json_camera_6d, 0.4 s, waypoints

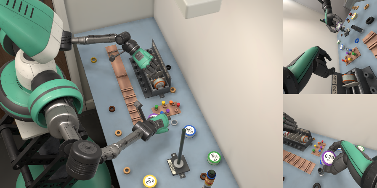R 56 113 1644, -21 9 97, 93 -28 23, 52, tips 15 12 124, 24 79 125, 6 79 125, -10 43 56, -22 42 51. L 57 -90 1789, 60 56 57, -34 -47 81, 16, tips 15 -25 124, 15 -69 126, 7 -43 74, -10 -40 66, -22 -39 59. Base. Camera 1540, 0 -60 -80
{"right": {"position": [0.056, 0.113, 1.644], "rotation": [-0.296, -0.955, 0.022, 0.932, -0.284, 0.227], "gripper": 0.052, "thumb": [0.015, 0.012, 0.124], "index": [0.024, 0.079, 0.125], "middle": [0.006, 0.079, 0.125], "ring": [-0.010, 0.043, 0.056], "little": [-0.022, 0.042, 0.051]}, "left": {"position": [0.057, -0.090, 1.789], "rotation": [-0.724, 0.684, 0.088, -0.343, -0.468, 0.814], "gripper": 0.016, "thumb": [0.015, -0.025, 0.124], "index": [0.015, -0.069, 0.126], "middle": [0.007, -0.043, 0.074], "ring": [-0.010, -0.040, 0.066], "little": [-0.022, -0.039, 0.059]}, "base": [0.000, 0.000, 0.000]}

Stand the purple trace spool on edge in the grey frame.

{"right": {"position": [0.090, 0.013, 1.720], "rotation": [-0.260, -0.914, -0.312, 0.902, -0.345, 0.259], "gripper": 0.037, "thumb": [0.016, 0.028, 0.122], "index": [0.023, 0.071, 0.125], "middle": [0.006, 0.071, 0.123], "ring": [-0.010, 0.043, 0.056], "little": [-0.022, 0.042, 0.051]}, "left": {"position": [0.047, -0.093, 1.751], "rotation": [-0.660, 0.746, -0.083, -0.343, -0.201, 0.918], "gripper": 0.015, "thumb": [0.015, -0.026, 0.124], "index": [0.015, -0.069, 0.126], "middle": [0.007, -0.043, 0.074], "ring": [-0.010, -0.040, 0.066], "little": [-0.021, -0.039, 0.059]}, "base": [0.000, 0.000, 0.000]}
